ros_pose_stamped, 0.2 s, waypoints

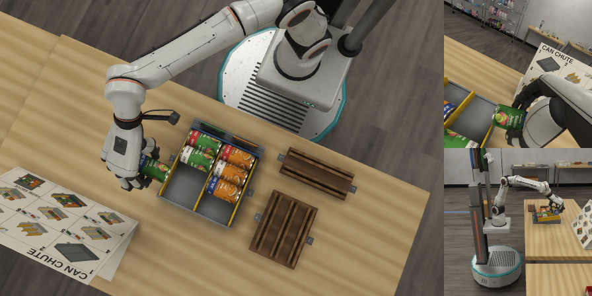R 636 -262 155, 0 20 -98, 100 -3 -1, 47, tips 21 32 176, 34 99 178, 9 100 178, -15 61 79, -31 59 72. Base. Camera 669 -35 1220, -15 -6 -99, -40 92 1
pose: {position: {x: 0.6363, y: -0.2618, z: 0.1546}, orientation: {x: -0.714, y: -0.693, z: -0.070, w: 0.075}}
gripper: {position: 0.0467}
thumb: {thumb_x: 0.0205, thumb_y: 0.0316, thumb_z: 0.1765}
index: {index_x: 0.0335, index_y: 0.0992, index_z: 0.1781}
middle: {middle_x: 0.0089, middle_y: 0.1000, middle_z: 0.1779}
ring: {ring_x: -0.0146, ring_y: 0.0613, ring_z: 0.0794}
little: {little_x: -0.0313, little_y: 0.0592, little_z: 0.0719}
base: {forward: 0.0000, left: 0.0000, turn_left: 0.000}

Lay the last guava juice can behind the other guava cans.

pose: {position: {x: 0.6365, y: -0.2121, z: 0.1528}, orientation: {x: -0.702, y: -0.688, z: -0.128, w: 0.132}}
gripper: {position: 0.0321}
thumb: {thumb_x: 0.0220, thumb_y: 0.0547, thumb_z: 0.1715}
index: {index_x: 0.0328, index_y: 0.0878, index_z: 0.1759}
middle: {middle_x: 0.0081, middle_y: 0.0883, middle_z: 0.1747}
ring: {ring_x: -0.0149, ring_y: 0.0617, ring_z: 0.0792}
little: {little_x: -0.0307, little_y: 0.0591, little_z: 0.0718}
